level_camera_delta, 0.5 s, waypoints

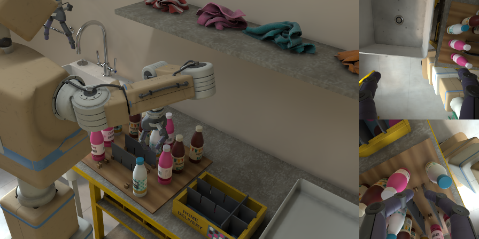R -39 828 977, -1 100 -1, -93 -1 -38, 17, tips 0 -17 146, 0 17 146. L -461 598 1356, 0 100 0, 87 0 -49, 126, tips 0 75 146, 0 -74 147. Base. Camera 1051, 4 58 81, 100 -7 0

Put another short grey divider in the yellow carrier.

R384596608501444500499t500500500i500500500 L498500501500500500500 B500500500
